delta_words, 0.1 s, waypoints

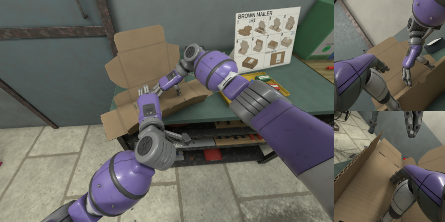R 1 444 451, -8 99 13, -93 -3 -35, 96, tips 15 -12 122, 21 106 124, 5 101 126, -13 107 122. L -54 357 315, -14 76 63, 17 65 -74, 96, tips 15 12 123, 21 -102 125, 4 -106 126, -12 -107 122. Base. Head -5 51. Camera 459, 0 78 63, 100 0 0

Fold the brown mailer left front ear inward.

R right 1 down 16 near 1 tipnear 1 cw 1 tipright 1t498505501i500500501m500503502r500500500 L left 13 down 3 near 15 tipnear 2 cw 15 tipright 2 close 1t500500500i500497499m500500500r500500500 B500500500 E501499
